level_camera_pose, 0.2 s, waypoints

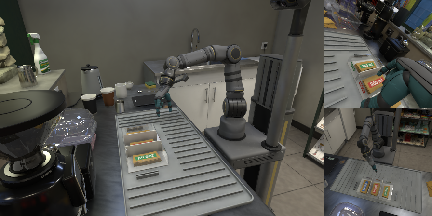R -1 362 783, 14 97 -21, -69 -5 -72, 40, tips 13 4 104, 13 75 105, 5 36 62. Base. Camera 509, -1 40 92, 100 3 0
R500591446514597479431495428040t500500500i500500500m500500500 B500500500

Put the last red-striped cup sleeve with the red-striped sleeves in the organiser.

R508588451513595473415496448040i500501500
